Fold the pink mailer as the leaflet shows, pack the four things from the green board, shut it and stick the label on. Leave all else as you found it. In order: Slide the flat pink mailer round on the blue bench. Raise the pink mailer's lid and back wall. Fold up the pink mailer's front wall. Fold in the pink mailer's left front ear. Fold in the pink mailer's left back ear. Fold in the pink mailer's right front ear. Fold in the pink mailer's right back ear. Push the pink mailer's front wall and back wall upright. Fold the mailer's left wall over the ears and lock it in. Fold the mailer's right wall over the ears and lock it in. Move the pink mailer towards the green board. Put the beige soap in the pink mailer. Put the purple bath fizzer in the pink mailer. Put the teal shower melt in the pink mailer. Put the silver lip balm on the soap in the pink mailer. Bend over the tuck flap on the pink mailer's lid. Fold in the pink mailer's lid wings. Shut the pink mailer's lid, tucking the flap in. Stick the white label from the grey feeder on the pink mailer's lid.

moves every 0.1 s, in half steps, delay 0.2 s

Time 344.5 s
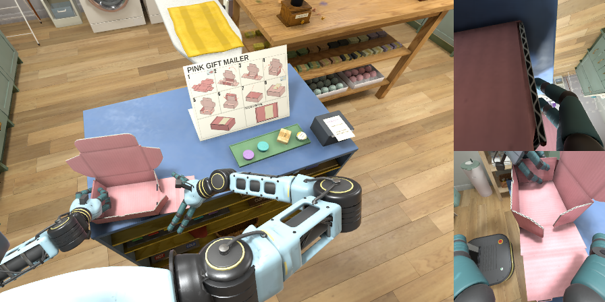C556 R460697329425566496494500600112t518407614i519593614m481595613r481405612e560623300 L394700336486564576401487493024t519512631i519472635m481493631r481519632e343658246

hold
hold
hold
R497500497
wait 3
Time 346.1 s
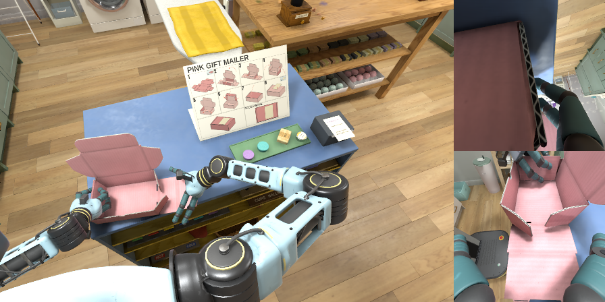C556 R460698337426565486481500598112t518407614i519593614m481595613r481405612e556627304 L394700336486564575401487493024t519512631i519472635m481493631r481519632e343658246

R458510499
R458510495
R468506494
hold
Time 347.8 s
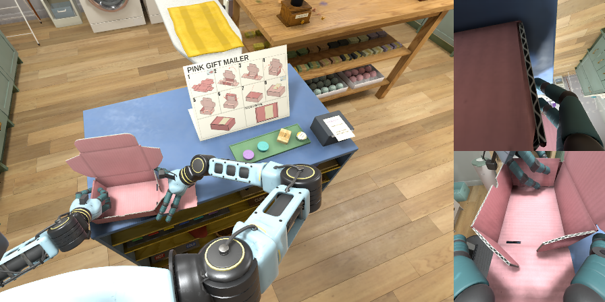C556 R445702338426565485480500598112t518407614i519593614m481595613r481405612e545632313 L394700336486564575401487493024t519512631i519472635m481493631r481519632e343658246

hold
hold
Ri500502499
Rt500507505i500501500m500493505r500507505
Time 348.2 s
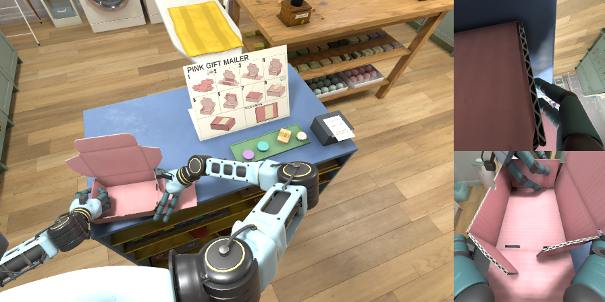C556 R443702338426565485480500598112t518407614i519593614m481595613r481405612e545632313 L394700336486564576401487493024t519512631i519472635m481493631r481519632e343657246

R499500496t500513509m500486509r500514509
Rt500513508
Rt500512507m500488507r500513508 Lt500499500r500497499
Rt500510506m500489507r500512508 Lt500498499r500495498
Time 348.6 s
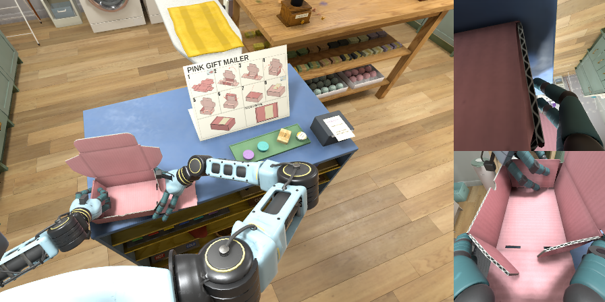C556 R443702338426565485480500598112t518415620i519596612m481586619r481413618e545632313 L394700336486564575401487493024t519512631i519472635m481493631r481519632e343657246

R499500498t500497498m500489507r500512508 Lt500497499r500493498
Rt500504502i500494506m500494503r500506503 Lt499495498r500490497
Rt500505502i500493506m500496501r500504501 Lt499494498m500514493r500488496
Rt500509505i500490508m500495502r500504501 Lt499493498r500486496
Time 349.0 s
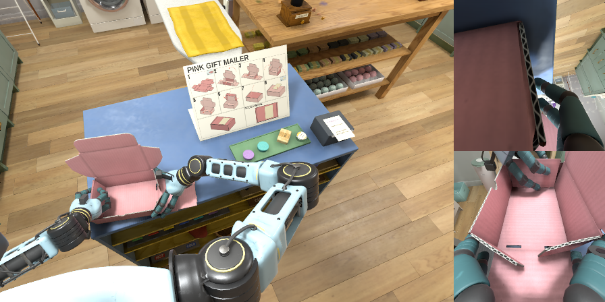C556 R443702338426565485480500598112t518420623i519596612m481574626r481427627e545632313 L394700336486564575401487493025t519512632i519472635m481493631r481519631e343657246

R499500496
Ri500494505
Ri500497502
R497502497
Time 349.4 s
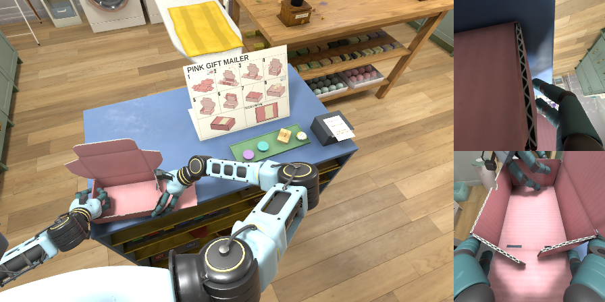C556 R444702338425565485480500598112t518424625i519590617m481570628r481431628e545632313 L393700336486564575401486493022t518510631i519472635m481494631r481517631e343657246

hold
hold
R497500497
R497500497
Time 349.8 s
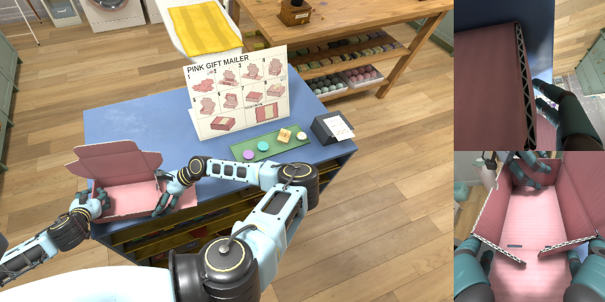C556 R444702338425565485480500598112t518425626i519590616m481570628r481431628e545632313 L393700336486564575401486493022t518510631i519472635m481494631r481516631e343657246

R497502497i500498502m500497501
hold
R497502497
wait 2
R497502497
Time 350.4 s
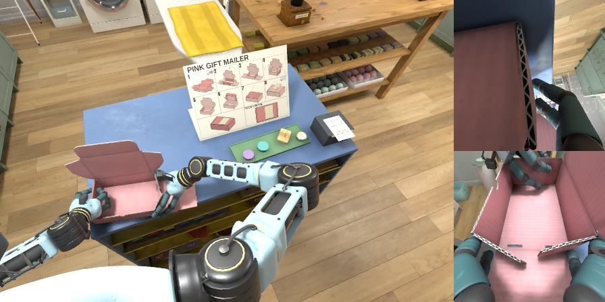C556 R444703338425565485480500598112t518425626i519591616m481569628r481431628e545633313 L393700336486564575401486493022t518510631i519472635m481494631r481516631e343657246

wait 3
Rt501503501i500498501m500497501
hold
hold
Lt501501500r500502500
Lt502502500r500502501
Rt500506504i500496503m500494503r500503502 Lr500502501
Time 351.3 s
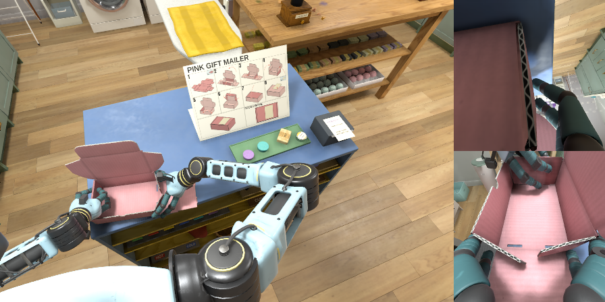C556 R444703338425565485480500598112t519425625i519590616m481569628r481431628e545633313 L393700336486564575401486493022t518510631i519472635m481494631r481516631e343657246

Rt500508505i500494504m500492504r500505503 Lt502499499m500513493r500499500
Lt501496498m500513493r500495499
Rt500509504i500492504m500492503r500506502 Lt499492497r500491498
R499500498i500492504m500491503r500506502
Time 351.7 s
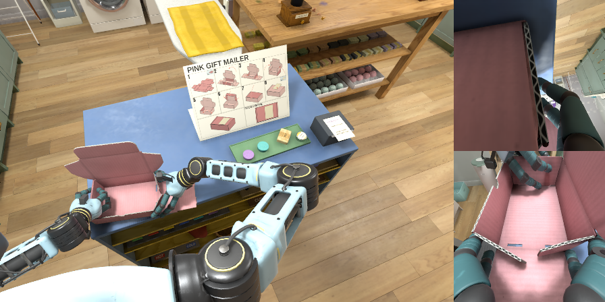C556 R444703338425565485480500598112t519427627i519589617m481567629r481433630e545633313 L394700336486564575401487493027t520515632i519472635m481496630r481521632e343657246

hold
Ri500496503r500507503 Lt499497500r500496499
Ri500496502m500492503 Lt499495500i500498498m500513493r500495498
Rt500506503i500495503m500490504r500509503 Lt499493499i500517496m500514492r500493497
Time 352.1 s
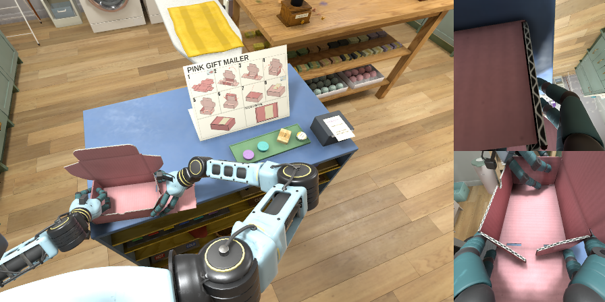C556 R444703338425565485480500598112t519431629i519583620m481565631r481436631e545633313 L393700336486564575401486493025t519513631i519472635m481496630r481519632e343657246

Rt500507503i500493504m500488504r500511503 Lt499490498r500490496
Rt499508503m500486504r500513503 Lt499489497i500517496r500488496
Rt499510504i500492505m500484504r500515504 Lt500488495i500516494r500487496
Rt500510504i500491505m500483504r500516504 Lt500487494i500516494
Rt500511504i500490505m500482504r500515504 Lt501487493i500515493r500487497
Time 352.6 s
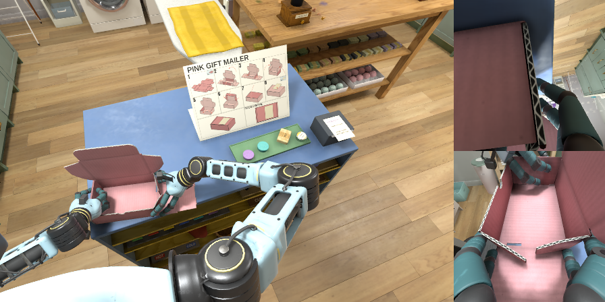C556 R444703338426565485480500598112t519431629i519583620m481564632r481438632e545633313 L393700336486564575401486493010t518512632i519486632m481496630r481518631e343657246

Rt500512504i500489506m500481504r500515503 Lt501487492i500515493
Ri500489506m500481504r500516503
Rt500510504i500490506m500484504r500512503
Rt500509503i500491505m500487503r500509502
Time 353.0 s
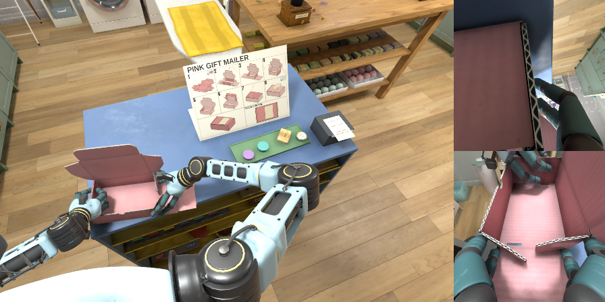C556 R444703338426565485480500598112t518432630i519583621m481561632r481441633e545632313 L393700336485564575401486493005t519511631i519490630m481496630r481517631e343657246

Rt500508503i500492505m500489503r500507502
Rt500507502i500492504m500492502r500505501
Ri500493504
Ri500492504
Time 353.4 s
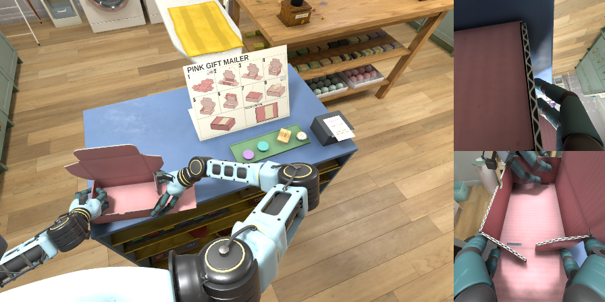C556 R444703338426565485480500598112t518432630i519583620m481561633r481442633e545632313 L393700336485564576401486493005t519511630i519490630m481496630r481517631e343657246

Rt500510504i500491505m500487503r500511503 Lt500505500i500502498m500499500r500504500
Rt500515505i500486507m500480504r500519503 Lt500513500i500492500m500491501r500510500
Ri500485507m500479504r500521503 Lt500514499i500493499m500492500
Rt501513504i500487507m500481504r500517503 Lt500514498i500493498m500491500r500509499
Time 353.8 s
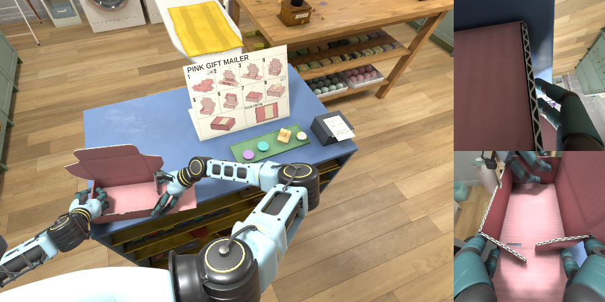C556 R444703338426565485480500598112t518432630i519582621m481560633r481442634e545632313 L394700336486564576401487493011t519516630i519489630m481495630r481521632e343657246

Rt501510503i500490505m500486503r500510502 Lt500501500i500495498m500489501r500510499
Rt500507503i500493504m500493502r500503501 Lt500495501i500499499m500487502r500504500
Rt500505502i500494503m500497501r500498500 Lt500492501i500504501m500487502r500500501
Rt500504502i500496503m500501500r500496499 Lt500494500i500507501
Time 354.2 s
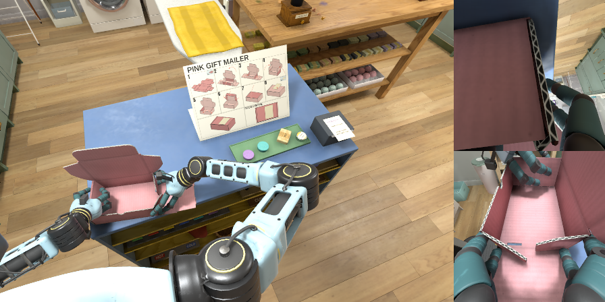C556 R444703338426565485480499598112t519432630i519582621m481559633r481443634e545632313 L394700336486564576401487493027t519524630i519481629m481483631r481531631e343658246

Rt500505502i500494503m500498500r500500499 Lt500497500i500507501r500498500
Rt500507503m500498501r500502501 Li500507501
Ri500493504m500497501 Li500507501
Rt500505502i500494503m500499500r500501500 Lt500499500i500508500
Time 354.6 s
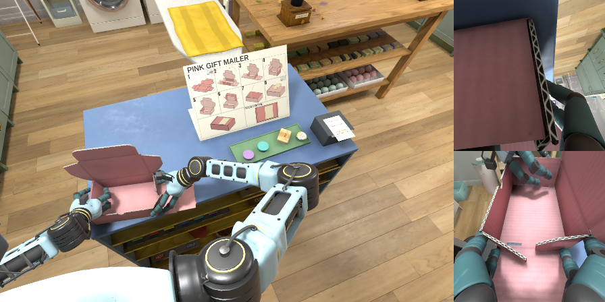C556 R444703338426565485480499598112t518432630i519583621m481559633r481442633e545632313 L394700336486564576401487493018t519519630i519485631m481474632r481529631e343658246

Ri500495503m500501500r500498499 Lt500498500i500506499
Rt500503501i500496502m500503499r500496498 Lt500497500i500504497
Ri500497502m500505499r500494498 Li500498498
Rt500502501m500506498r500493498 Lt500497499i500493498
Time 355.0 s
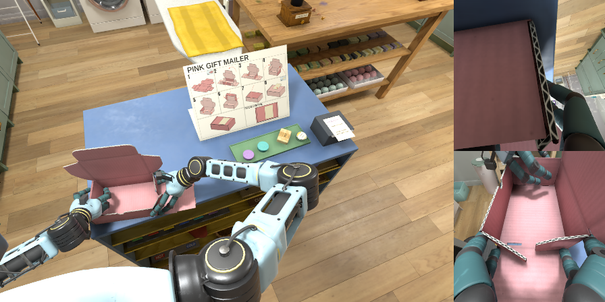C556 R444703338426565485480499598112t518431630i519583621m481559633r481442633e545632313 L394700336486564576401487493014t519519630i519489632m481474632r481529631e343657246

R501506497t500503502m500505499r500495499 L499498498
R501510497t500505502i500495503m500501500r500498500 L499496498i500494498
R501512497t500505502 Lt500500498i500499498
R499512498499500498500t500504501i500496502m500503499r500496499 L500496500i500504499
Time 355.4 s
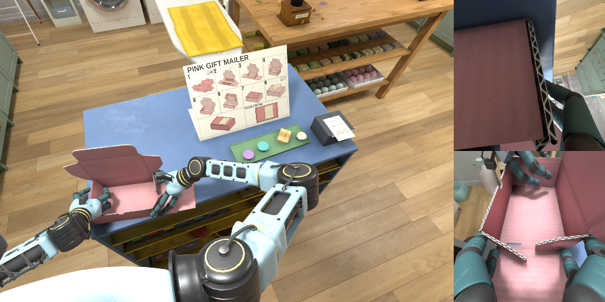C556 R444703338425565485480499598112t518431630i519583620m481561633r481440633e545633313 L394700336486564576401487493020t519517630i519482630m481474632r481529631e343657246

Rt500503501r500495498 L499496503500498500500
Rr500496498 L498496507500496500500t500501502i500507502
Rt500507502i500494503m500499500r500501500 L497496509500494500500t500501503i500507501
Rt500509503i500492504m500495501r500505501 L497498511500494500500t500501504i500507501
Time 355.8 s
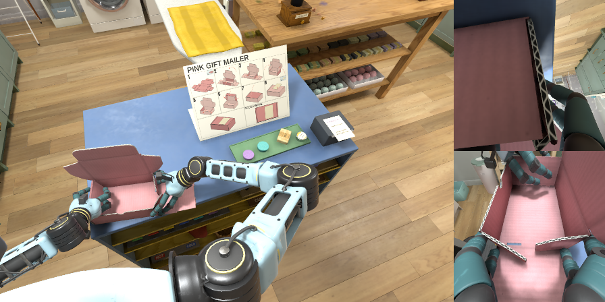C556 R443703338426565485480499598112t518431629i519583620m481560633r481440633e544633313 L394699336486564576401487492020t519518629i519482629m481474632r481529631e343657246

L497498511500494500500t500500501i500508500
Rt500510503i500490505m500491502r500509502 L497498511500494500500t500499499i500509499
Rt500511504i500489506m500489503r500510503 L497498511500494500500t500499498i500509497
Rt500508503i500491505m500491502r500508502 L496498514500494500500t500499498i500506496
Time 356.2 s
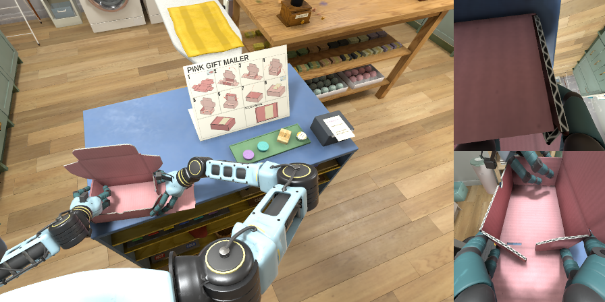C556 R443703338425565486481499598112t519432630i519583621m481561633r481441633e544633313 L393699337484564575401487489017t519519632i519486632m481474632r481529631e344658247

Rt500505503i500494504m500495502r500503501 L497498511500494500500t500499497i500500497
Rt500503502i500495503m500498501r500499500 Lt500498497i500495498
Rt500504502r500498500 Li500493498
Rt500504501m500499500r500498499 Lt500498500i500491500
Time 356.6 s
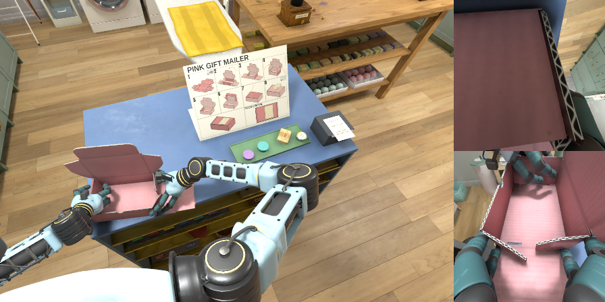C556 R443703338425565486481499598112t519432630i519584620m481561633r481442633e545633313 L393699339481564574402487486014t519518629i519488629m481474632r481529631e345659249

Rt500503501i500495503m500501500r500496499 Lt500499502i500493501
Rt500502501i500496503m500503499r500494498 Lt499499504i500497503
Rt500503501m500502499r500495498
Ri500495503m500501500r500497499
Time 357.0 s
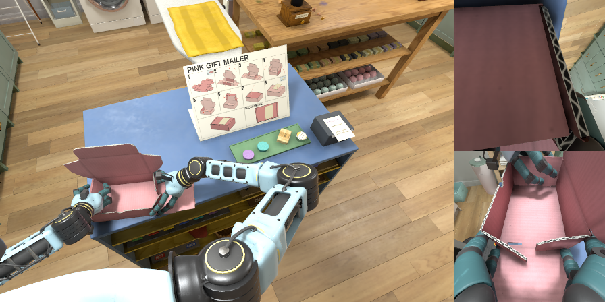C556 R443703338425565486481499598112t519432630i519584620m481561633r481441633e545633313 L393699339481564574402487486021t519518630i519481629m481474632r481529631e346659249

Rt500503501i500495503m500502500r500495499
Ri500494503m500501500r500496499
Rt499505502i500492505m500496501r500501500 L499502504
Rt499507503i500490506m500493502r500504501 L497502505500502500500
Ri500491505 L496502508
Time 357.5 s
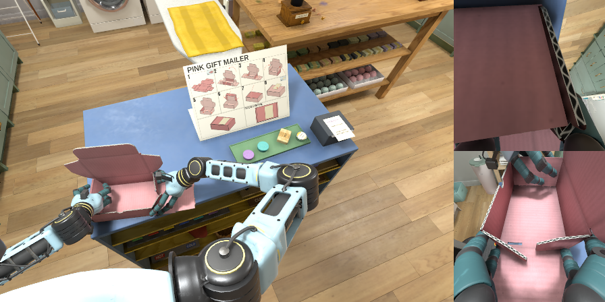C556 R443703338425565486481499598112t519432630i519584620m481561633r481442633e545633313 L393699339481564574402487486021t518518632i519480631m481474632r481529631e346659249

Rt500505502i500493504m500495502r500501501
Rt500503501i500494504m500498501r500498500 L496504508503502501500
Rt500502501i500495503m501500500r500496499 Lt501501496
Ri500496502m500502499r500494497 L496504506t501503495
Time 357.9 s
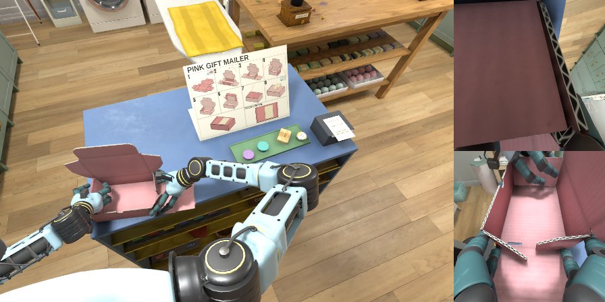C556 R443703338425565486481499598112t518433631i519584620m481561633r481442634e545633313 L393699340482564574402487487021t518518632i519481631m481474632r481529631e345659249

Rt500502501r500494498 L497504505500502500500t501502496
Rt500502500m500504498r500493497 Lt500501500
Ri500497502 Lt500499502
Rt500501500m500505498r500493497
